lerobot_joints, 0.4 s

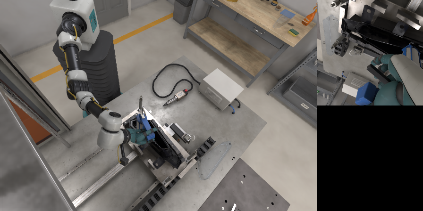R joints 50 63 53 86 -91 123, 525 -624 438, 85 53 -2, -2 -1 -100, 73, tips 12 14 127, 25 113 120, 4 91 125, -14 75 124, -26 88 109. Torso joints 465. Base. Camera 496 -915 1182, 4 51 -86, 99 12 11
{"j1.pos": 50.4, "j2.pos": 62.6, "j3.pos": 52.5, "j4.pos": 85.8, "j5.pos": -90.6, "j6.pos": 123.1, "grip.pos": 76, "thumb_x.pos": 11.7, "thumb_y.pos": 13.7, "thumb_z.pos": 126.8, "index_x.pos": 24.8, "index_y.pos": 112.9, "index_z.pos": 120.3, "middle_x.pos": 4.4, "middle_y.pos": 91.3, "middle_z.pos": 124.6, "ring_x.pos": -13.7, "ring_y.pos": 74.8, "ring_z.pos": 124.5, "little_x.pos": -26.1, "little_y.pos": 88.2, "little_z.pos": 109.4, "t1.pos": 464.7, "forward.pos": 0.0, "left.pos": 0.0, "turn_left.pos": 0.0}

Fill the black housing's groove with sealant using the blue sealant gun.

{"j1.pos": 51.1, "j2.pos": 62.5, "j3.pos": 52.2, "j4.pos": 85.4, "j5.pos": -91.6, "j6.pos": 123.9, "grip.pos": 58, "thumb_x.pos": 7.7, "thumb_y.pos": 31.5, "thumb_z.pos": 124.9, "index_x.pos": 24.9, "index_y.pos": 113.8, "index_z.pos": 120.8, "middle_x.pos": 4.5, "middle_y.pos": 91.8, "middle_z.pos": 124.9, "ring_x.pos": -13.6, "ring_y.pos": 85.8, "ring_z.pos": 124.4, "little_x.pos": -22.4, "little_y.pos": 78.9, "little_z.pos": 111.5, "t1.pos": 464.8, "forward.pos": 0.0, "left.pos": -0.1, "turn_left.pos": 0.0}
